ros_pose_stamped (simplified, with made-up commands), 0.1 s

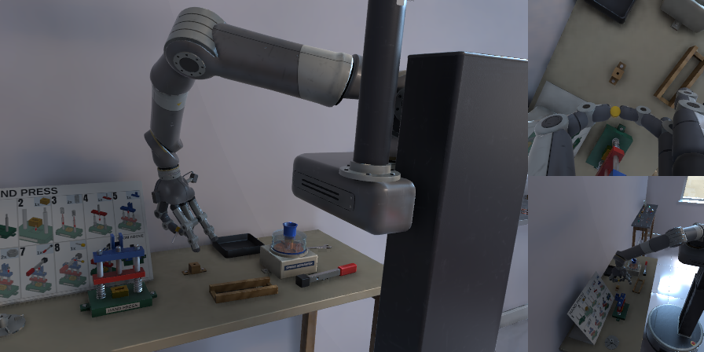R 578 281 142, 9 -18 -98, -88 -48 1, 10, tips 0 -19 157, 30 106 171, 0 14 160, -30 94 176. Base. Camera -539 572 558, 88 -44 -20, -43 -90 5
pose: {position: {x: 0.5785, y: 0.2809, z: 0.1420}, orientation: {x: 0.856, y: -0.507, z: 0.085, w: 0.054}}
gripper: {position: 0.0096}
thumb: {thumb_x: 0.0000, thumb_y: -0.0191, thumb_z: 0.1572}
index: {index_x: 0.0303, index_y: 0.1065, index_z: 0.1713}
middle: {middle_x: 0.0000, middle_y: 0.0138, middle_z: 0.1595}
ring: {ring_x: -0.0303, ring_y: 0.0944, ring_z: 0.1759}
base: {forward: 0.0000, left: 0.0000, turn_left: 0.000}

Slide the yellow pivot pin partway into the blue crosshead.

pose: {position: {x: 0.5724, y: 0.2957, z: 0.1497}, orientation: {x: 0.844, y: -0.536, z: 0.022, w: 0.012}}
gripper: {position: 0.0000}
thumb: {thumb_x: 0.0000, thumb_y: -0.0118, thumb_z: 0.1533}
index: {index_x: 0.0303, index_y: 0.1083, index_z: 0.1698}
middle: {middle_x: 0.0000, middle_y: 0.0019, middle_z: 0.1534}
ring: {ring_x: -0.0303, ring_y: 0.0944, ring_z: 0.1758}
